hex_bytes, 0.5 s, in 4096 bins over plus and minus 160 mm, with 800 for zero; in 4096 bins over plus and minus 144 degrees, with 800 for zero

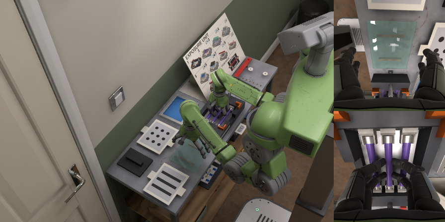R 149 1527 1262, 0 100 0, -83 0 56, 8, tips 19 -13 145, 18 11 145, -18 11 145, -18 -13 146. L 3 1473 1031, 0 100 0, -82 0 57, 126, tips 18 82 142, 18 -81 143, -18 -81 143, -18 81 143. Base. Camera 1562, -6 76 65, 100 7 0

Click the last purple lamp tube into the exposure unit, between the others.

8007FB7FD800800800E218006BC89D8009DA9058009CD8F980062490A8017FB7FD800800800000800800800800800800800800800800800800800800800
